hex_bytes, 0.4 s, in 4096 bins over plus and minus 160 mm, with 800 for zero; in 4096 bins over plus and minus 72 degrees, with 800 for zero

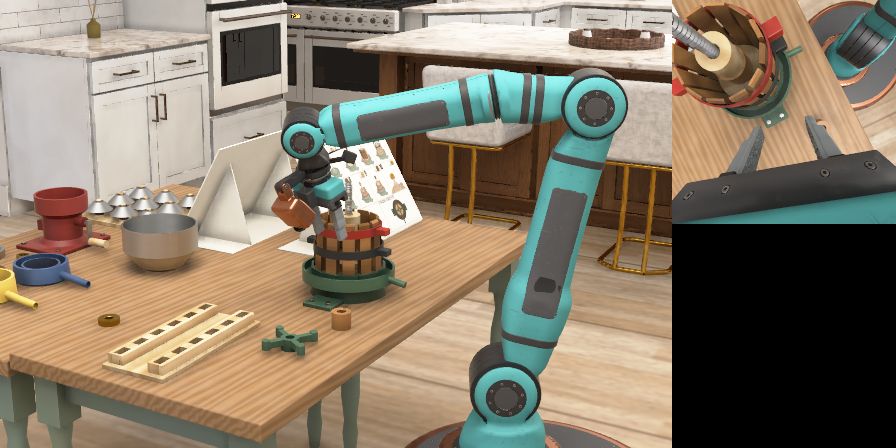R -12 620 2090, 23 95 22, 69 0 -72, 58. Camera 798, 0 28 96, 100 0 0

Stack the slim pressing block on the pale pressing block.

5CEAC6A7681278D7AE79B
